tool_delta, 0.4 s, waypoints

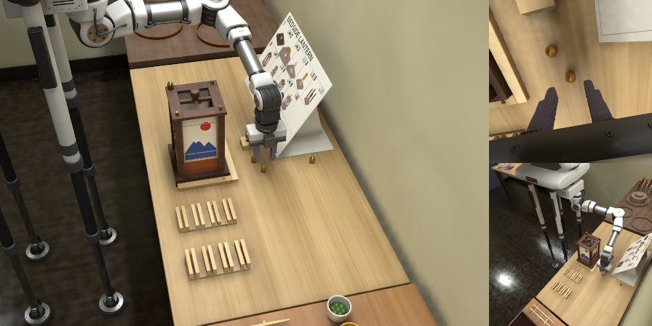R 87 1213 1264, 0 100 -1, 97 0 25, 38. Base. Camera 1275, 2 70 71, 100 -2 0

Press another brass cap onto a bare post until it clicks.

R500499506
